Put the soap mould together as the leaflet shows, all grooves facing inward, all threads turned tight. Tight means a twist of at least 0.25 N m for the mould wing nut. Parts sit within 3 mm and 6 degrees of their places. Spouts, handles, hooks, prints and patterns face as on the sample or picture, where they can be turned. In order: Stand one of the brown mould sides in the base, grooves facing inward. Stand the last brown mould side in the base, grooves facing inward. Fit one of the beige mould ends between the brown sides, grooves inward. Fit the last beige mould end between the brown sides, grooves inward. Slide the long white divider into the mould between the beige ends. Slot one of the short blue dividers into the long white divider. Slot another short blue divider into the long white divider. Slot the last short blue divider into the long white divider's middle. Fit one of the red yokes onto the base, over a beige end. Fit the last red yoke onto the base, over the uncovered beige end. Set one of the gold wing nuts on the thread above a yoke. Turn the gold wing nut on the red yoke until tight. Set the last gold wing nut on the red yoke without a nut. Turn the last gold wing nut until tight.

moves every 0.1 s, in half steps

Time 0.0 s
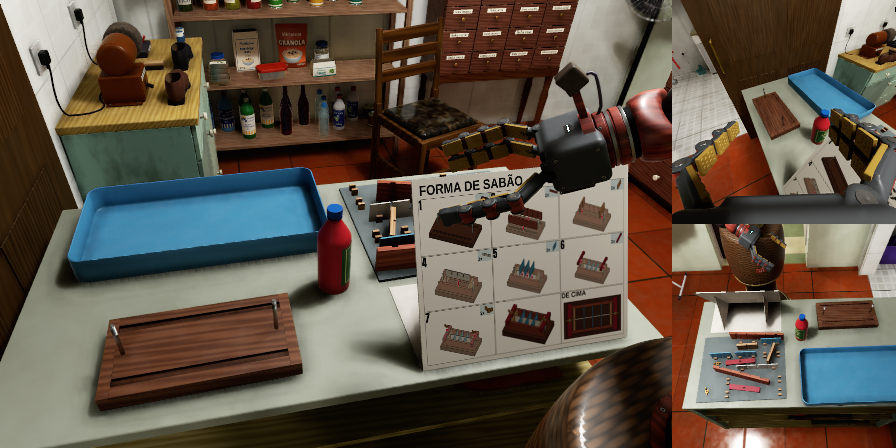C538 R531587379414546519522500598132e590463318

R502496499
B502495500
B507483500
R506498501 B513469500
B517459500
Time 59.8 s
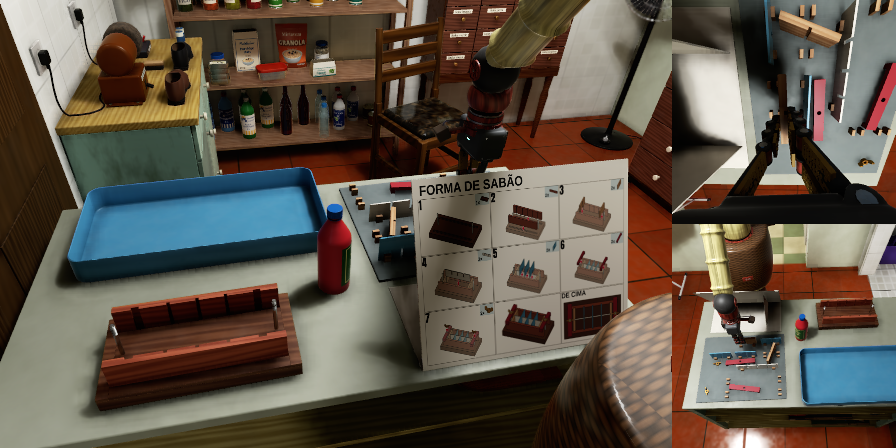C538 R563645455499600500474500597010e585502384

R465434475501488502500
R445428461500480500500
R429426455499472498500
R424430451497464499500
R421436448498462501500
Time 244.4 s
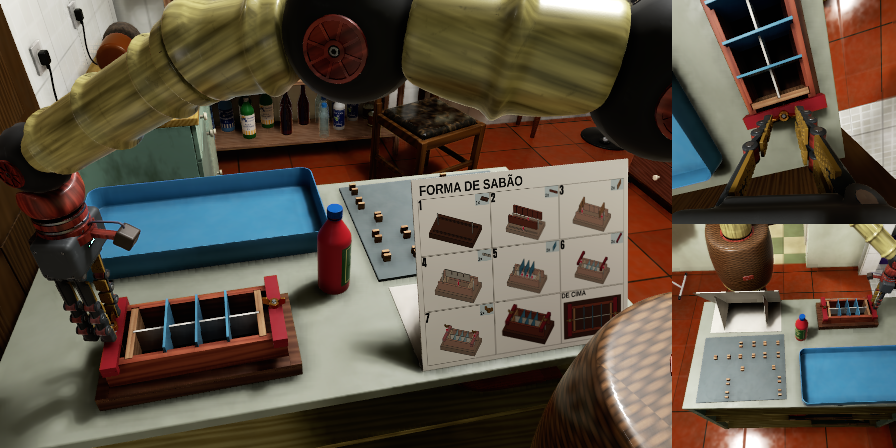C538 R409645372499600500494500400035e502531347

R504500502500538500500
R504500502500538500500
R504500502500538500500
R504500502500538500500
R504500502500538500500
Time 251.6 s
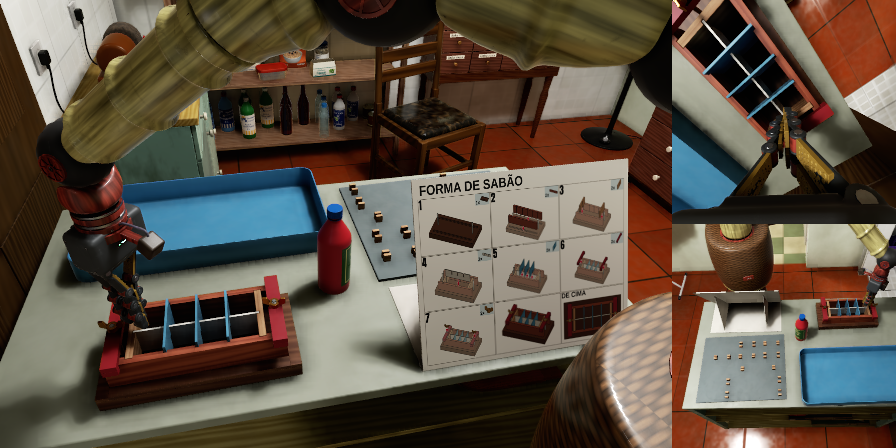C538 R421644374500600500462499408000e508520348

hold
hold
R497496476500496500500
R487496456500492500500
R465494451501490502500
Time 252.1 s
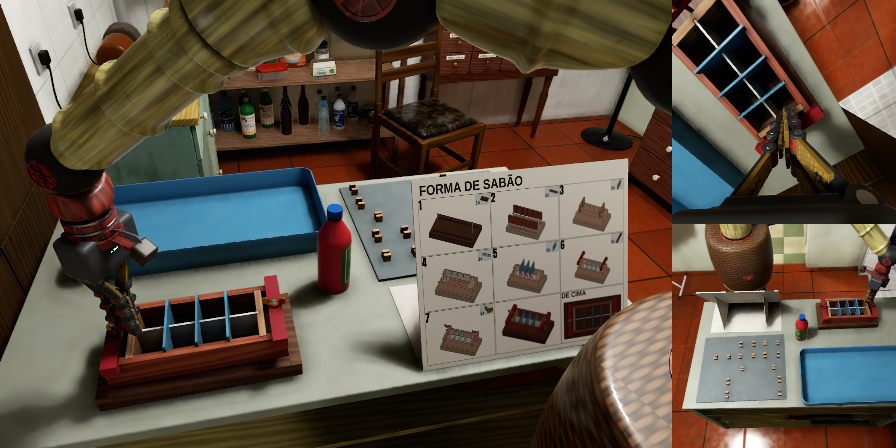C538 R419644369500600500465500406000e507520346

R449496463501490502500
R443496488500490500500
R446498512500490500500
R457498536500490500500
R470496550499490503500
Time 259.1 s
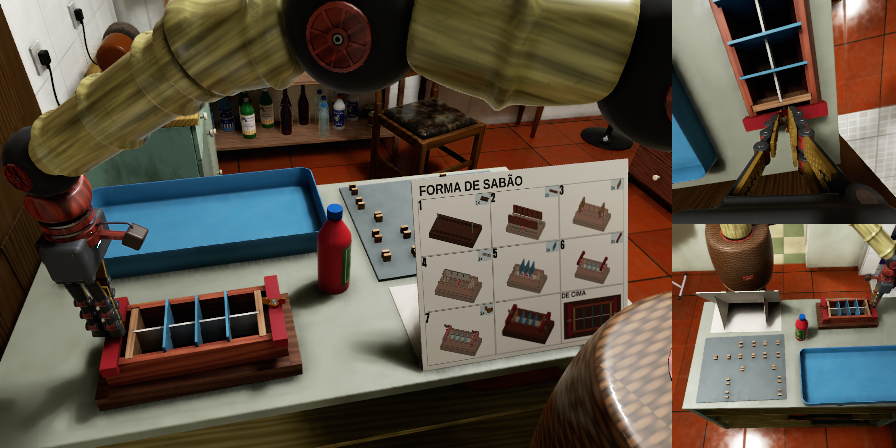C538 R411646372499600500496500400014e504529346

R503496498499602503500
R503496498499600503500
R503496498499600503500
R503496498499602503500
R503496498499602503500
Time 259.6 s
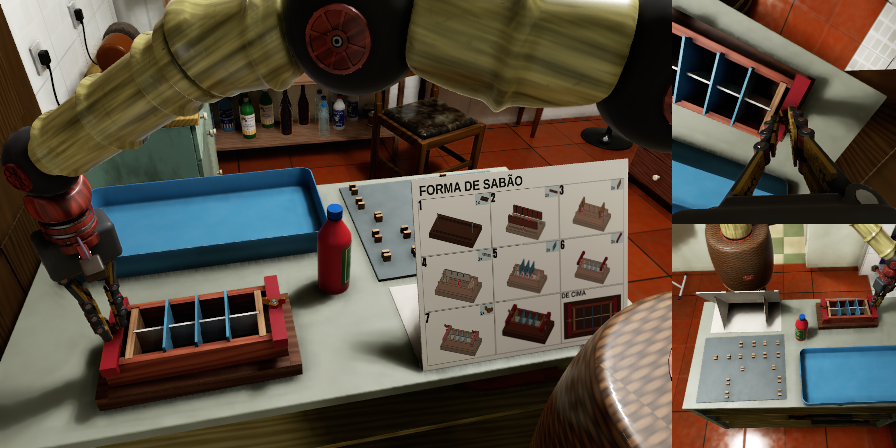C538 R411646372499600500419500441014e503529346

R503496498499602503500
R502496496499602503500
R502496496499602503500
R503496498499602503500
R503496498499596503500
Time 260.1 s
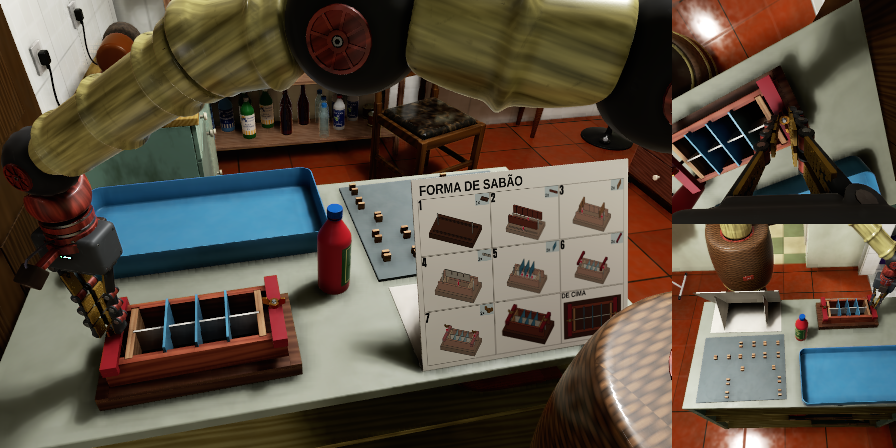C538 R411646372499600500404499527014e503529346

R502496499499564503500
hold
hold
R502496499501506502500
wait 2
R502496499501504502511
hold
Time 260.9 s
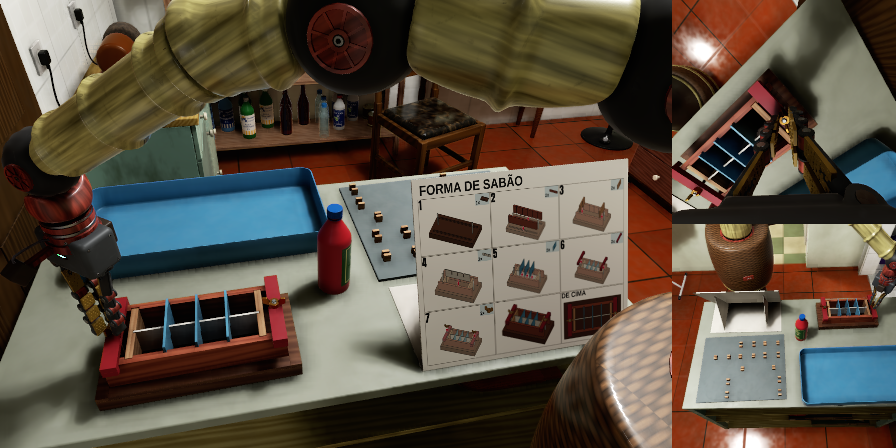C538 R411646372499600500410499543014e503529346

hold
hold
hold
hold
hold
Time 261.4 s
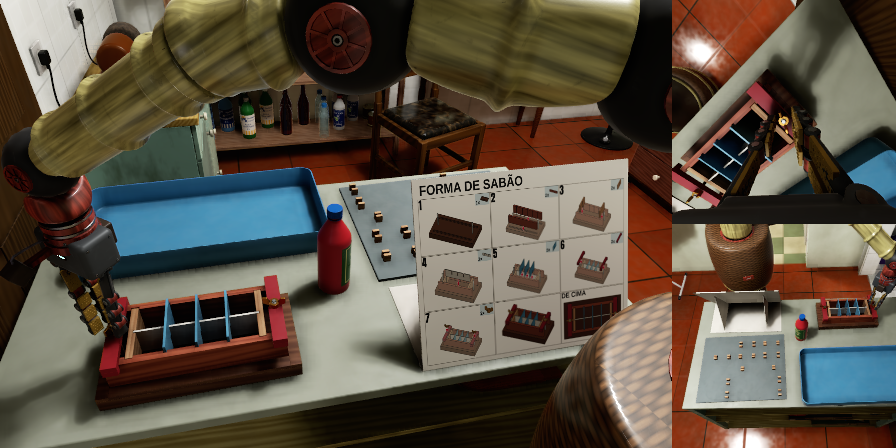C538 R411646372499600500411499545025e503529346

hold
hold
hold
R504498500
hold
hold
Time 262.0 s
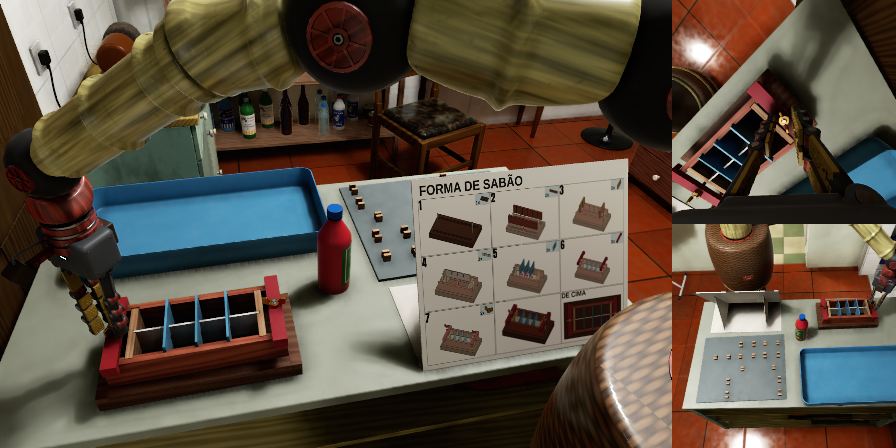C538 R411647372499600500411498545025e504529346

hold
R503480498
R503460498500500500535
R502436499
R504424500
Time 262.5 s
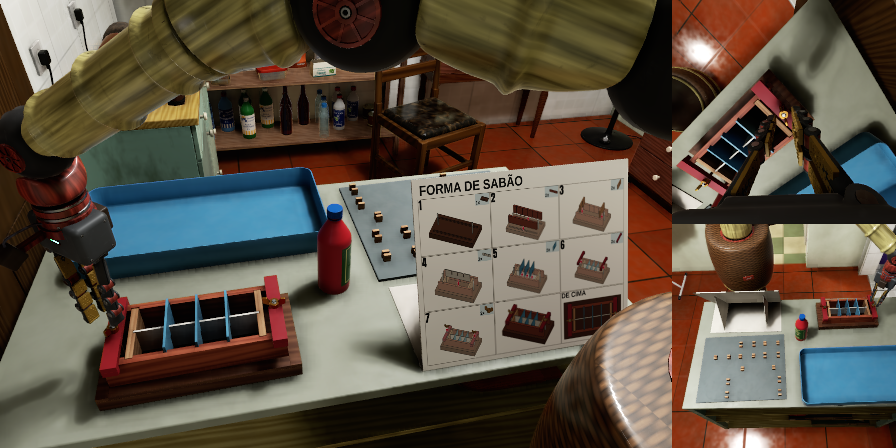C538 R411638372498600501411498545025e505525346

R504410500
R504406500
R503418498
R505444497
R503472498
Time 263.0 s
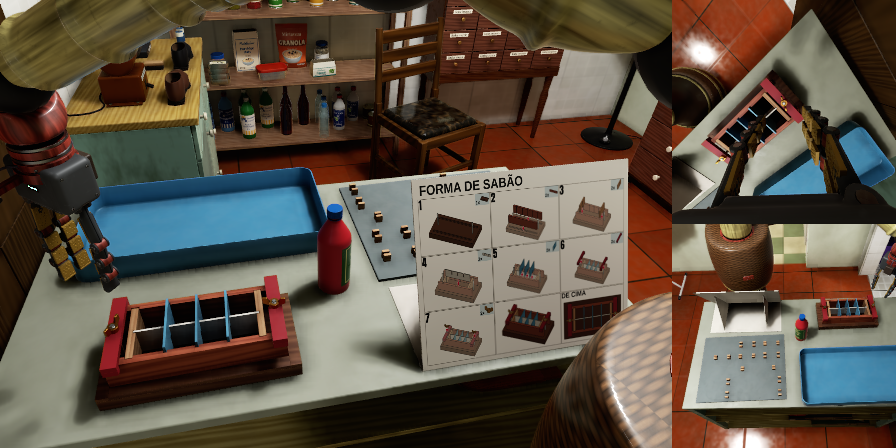C538 R412619372498600500411498545060e509513345

hold
hold
hold
R504494500
hold
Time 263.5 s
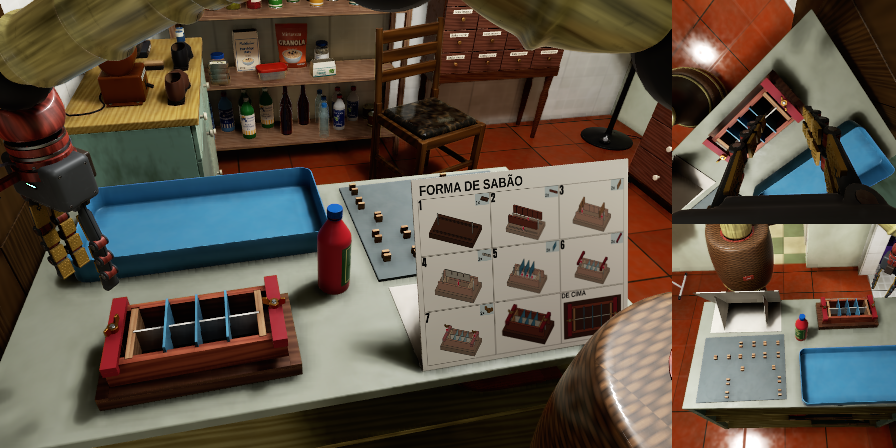C538 R412619372499600500411499545060e509513345

hold
hold
hold
hold
hold
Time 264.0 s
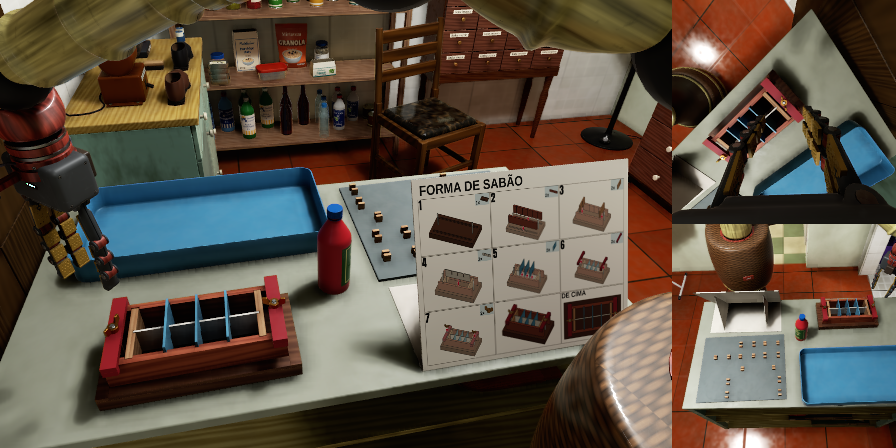C538 R412619372499600500411499545060e509513345

hold
hold
hold
hold
hold
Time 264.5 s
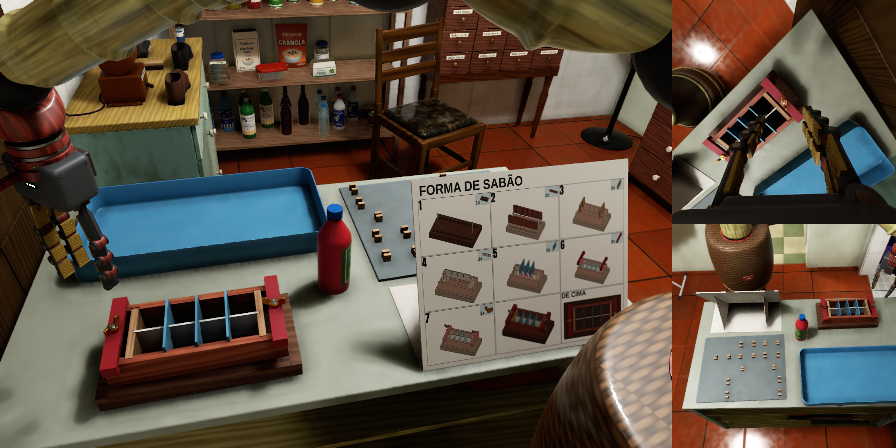C538 R412619372499600500411499545060e509513345

done
